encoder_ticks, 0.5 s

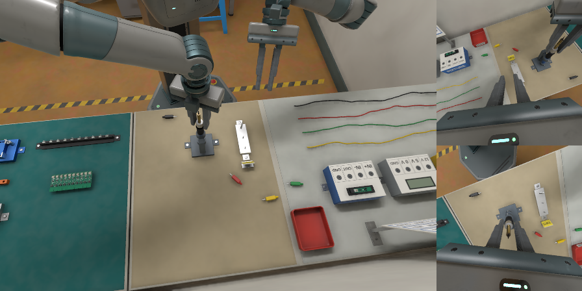R joints -57 147 52 121 -74 62 -56, 509 -174 152, 0 0 -100, 77 64 -1, 30. L joints 73 30 -61 137 -118 99 60, 523 39 212, 47 -33 -82, -57 -82 0, 24. Torso joints 615. Base. Camera 856 -319 777, -36 22 -90, 50 87 1
1395,3717,2642,3423,1205,2754,1415,30,2882,2387,1353,3610,704,3177,2728,24,615,0,0,2048

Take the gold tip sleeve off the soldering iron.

1398,3715,2641,3425,1203,2754,1416,12,2882,2387,1353,3609,704,3176,2728,24,615,0,0,2048
